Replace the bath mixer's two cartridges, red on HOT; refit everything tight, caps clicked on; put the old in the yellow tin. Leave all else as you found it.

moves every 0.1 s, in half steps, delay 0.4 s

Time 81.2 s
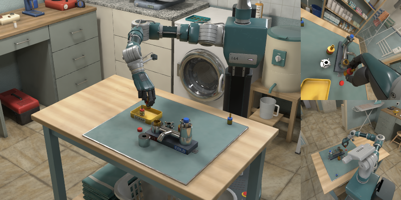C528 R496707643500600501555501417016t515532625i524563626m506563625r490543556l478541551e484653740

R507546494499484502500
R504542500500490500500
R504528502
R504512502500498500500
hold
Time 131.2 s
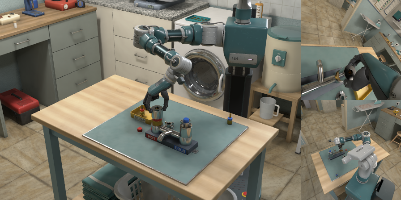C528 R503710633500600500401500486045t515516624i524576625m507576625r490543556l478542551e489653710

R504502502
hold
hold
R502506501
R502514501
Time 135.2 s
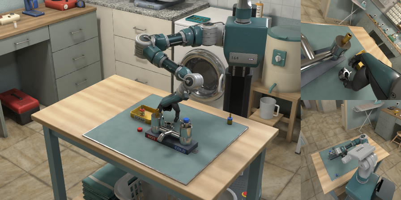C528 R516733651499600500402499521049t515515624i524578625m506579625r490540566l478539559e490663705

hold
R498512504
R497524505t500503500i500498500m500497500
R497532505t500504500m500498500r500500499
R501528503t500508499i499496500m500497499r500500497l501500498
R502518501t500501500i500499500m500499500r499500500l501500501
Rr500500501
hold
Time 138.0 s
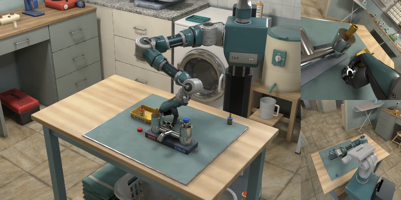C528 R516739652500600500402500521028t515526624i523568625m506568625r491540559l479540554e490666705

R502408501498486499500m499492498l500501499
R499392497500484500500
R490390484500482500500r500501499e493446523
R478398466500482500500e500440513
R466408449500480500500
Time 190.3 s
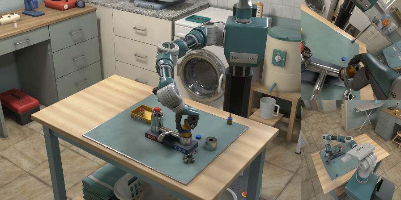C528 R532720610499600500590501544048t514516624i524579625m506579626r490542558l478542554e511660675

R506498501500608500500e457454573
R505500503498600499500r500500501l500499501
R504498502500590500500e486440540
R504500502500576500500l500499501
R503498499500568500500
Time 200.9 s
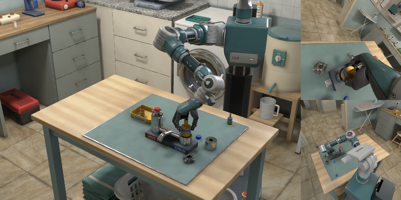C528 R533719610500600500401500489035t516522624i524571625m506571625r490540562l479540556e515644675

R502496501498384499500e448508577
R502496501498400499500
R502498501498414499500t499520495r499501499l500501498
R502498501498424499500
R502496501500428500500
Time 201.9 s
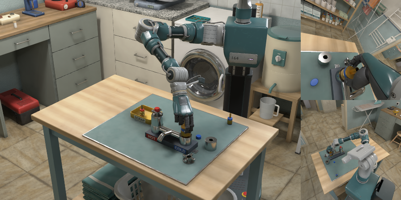C528 R533719610499600501532501405034t516522624i524571625m506571625r490542557l478541551e492645704

R501496503501402498500
R502496501500390500500
R502496501498382499500
R501496503499378497500
R501496503501378498500t497518495i499490498r500501499e590500396
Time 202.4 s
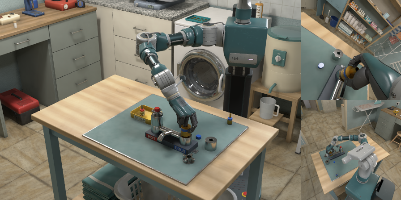C528 R533719610499600500585501448034t516522624i524571625m506571625r490542556l478541551e493661699

R504498502502378501500
R504496502501380503500
R504498502501382503500e600488427
R503496504502402501500e579474444
R503494504502428501500
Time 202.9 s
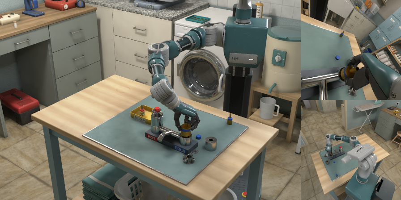C528 R532719610500600499589500545034t515523624i525572625m506572625r490543556l478541551e511664676

R503492504501456503500
R503490504501476503500
R505490504501488503500e517480492
Rt501518496m500489497e512488492
hold
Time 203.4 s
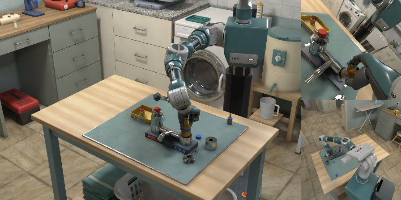C528 R532719610501600499539500592034t514523624i525572625m506572625r490543556l478541551e525661665

hold
hold
R504496502500504500500t501513497i498493499m500492498
R504500502500510500500t500504499i500498499m500498499
R503500504500522500500t500499500i500501500m500501500
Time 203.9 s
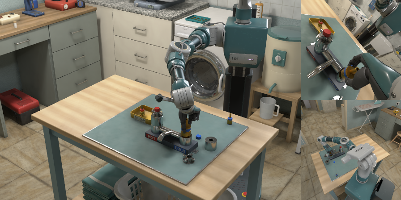C528 R532719610500600500531500595034t514523624i525571625m506572626r490543556l478541551e527658664

R503500504500538500500t500499500i500501500m500501500
R503500504500568500500t500498500i500502500m500502500
R503500504500596500500t500498500i500502500m500502500
R500500504500610500500t501494500i500505500m500505500r500499502l500499501
R500498504500614500500t501495500i499505500r500498504l500499503
R503498504500616500500i499502500l501498506
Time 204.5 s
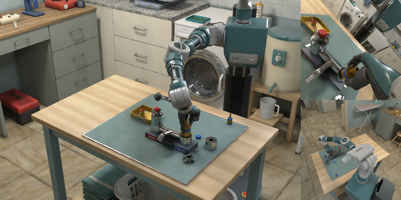C528 R532719610500600500545500590038t513521624i525573625m506574626r490543556l478541551e525659665

R505498503501616498500t501499500r500499506
R505498503501616498500m500500499
R504498502500614500500r500500504l500500502
R504498502500606500500l500500502e463430571
R504500502500598500500r500500502
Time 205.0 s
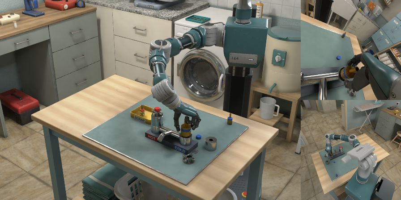C528 R532719610499600500599501511049t514515624i524578625m506579626r490541560l478540555e502660686

R502500501499588502500l500500502
R504504502500574500500r500499501
R504500502498564499500i500501500e510442507
R504500502500560500500r500500501e513448500
R504498502500560500500e510470498
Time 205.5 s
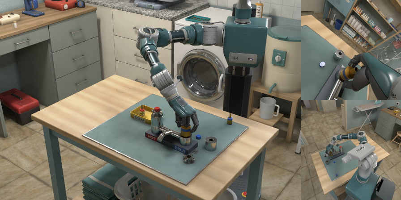C528 R533718610499600501576501435048t515515624i524578625m506579625r490541565l479539558e493650700

R504500502502560501500e501500498
R502500501500562500500e495522497
R502498501500566500500e492540494
R502500501499582502500e499546479
R502498501499600502500
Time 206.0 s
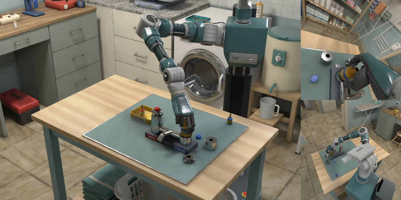C528 R533719610500600500524500403049t515515624i524579625m506579625r490540566l478539560e495638702

R504498500499612502500
R504498500500614500500e556494418
R504500500502614501500
R502500501502616501500
R503500504502616501500e571504423
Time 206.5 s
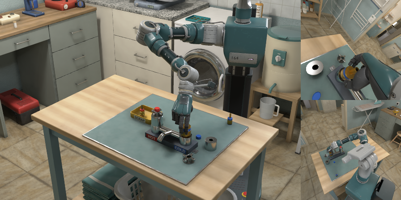C528 R533719610500600500456500410049t515515624i524579625m506579625r490540566l478539560e497645695

R503500504502616501500t500502500i500498500m500498500
R504496502502614501500t500505500i500495500m500496500e569512437
R503500504503614499500m500496500e566516444
R501498503503602499500t500504500i500495500m501496500e558510456
R501500503503586499500t500504500i500495500m501496500
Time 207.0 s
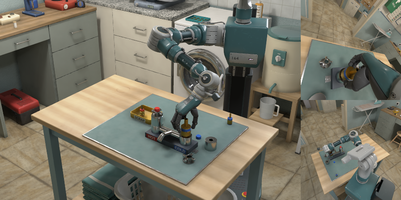C528 R533719609500600499401500487049t515515624i524579625m506579625r490540566l478539560e513646676

R501498503500548500500t500504500m500496500
R504498502500508500500t500499500i499500500m499500500
R504498502500452500500t501505499i499498499m500498499r500500499l501500499
R504498502500410500500t502512498i499495499m500495499r500500497l501500497
R504498502497386501500t501516497i499492499m500493498
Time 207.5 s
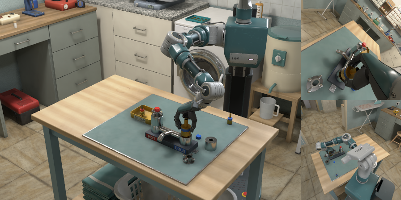C528 R532719610500600500425500567037t515520624i524572625m507573625r490540566l478539560e524649667

R502498501497380501500t500514497r500500497l501500497
R502498501498380499500t499515496i499491498m500492498r500500497l501500497e436476561
R502498501500380500500
R502498501500382500500r500500497l500500498e434486575
R502498501498382499500t499516497i500493499m500494499r500500497l500500498
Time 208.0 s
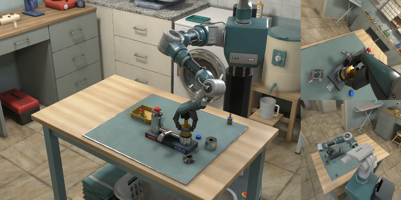C528 R533719609500600500401500514035t516522624i523571625m506572625r490540564l479539557e515645674

R501496503498380499500e434504589
R501496503498382499500r499501497l500501498
R500498500498396499500e462508564
R500498500498412499500
R500498500499422497500
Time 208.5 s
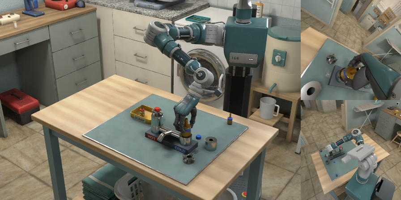C528 R533719610500600501429500430034t516521624i523570625m506571625r491540560l479539554e502642689

R500498500499428497500r500502499l500501499
R498498499499432497500
R498498499498432499500e489550506
R498496499500430500500e491572496
R498496499501422498500e499580484
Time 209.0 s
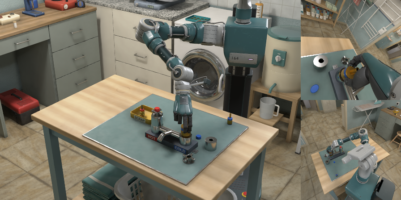C528 R533719610499600501513501401034t516522624i524570626m506572625r490541557l479540552e493644704

R500496500499416497500
R500496500499406497500
R500496500499394497500
R500496500501384498500t497515496i499491498m500492497e558520404
R502498501501380498500
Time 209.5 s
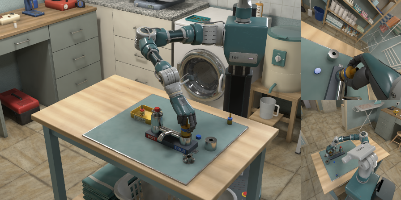C528 R533719610499600500569501427034t517522624i524571626m506572625r490543556l478541551e492659702

R503496499500378500500
R502498501500380500500e598500393
R504498502500380500500t501514497i498492498
R504498502500380500500
R504498500502396501500e588484439
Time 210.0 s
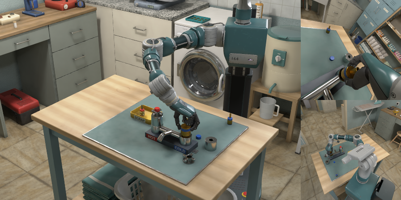C528 R532719610500600499599501512034t514523624i525571626m507573625r490543556l478541551e505664682

R504494502502426501500
R504492502501454503500
R503494504500474500500
R505492503500488500500
Re511488494
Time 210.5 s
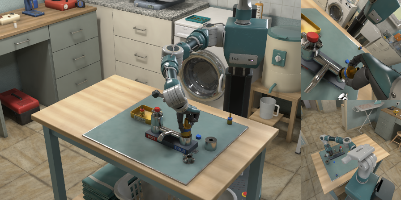C528 R532719610500600499547500588034t515523624i524571625m507573625r490543556l478541551e525660665

hold
hold
hold
hold
hold
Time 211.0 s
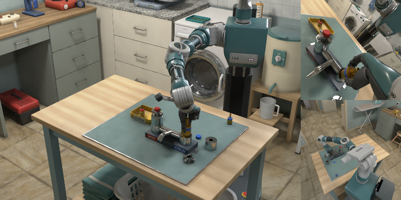C528 R532718610500600500531500595034t514522624i524571625m507573625r490543556l478541551e527657664

hold
Rt502515497
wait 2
R503486504
R503472504e506482496
R503454504e509462500
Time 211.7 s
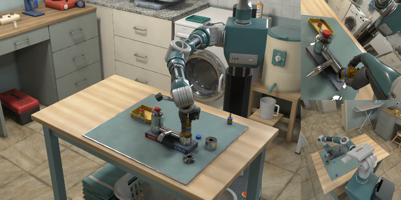C528 R532718610500600500532500595034t515522624i524571625m507572625r490543556l478541551e527657664

R505444504t501514497m499492498e514450498
R505440504499502502500e517450497
R503442504500506500500e519456498
R503446504500514500500e515462500
R502454505500520500500e505472503
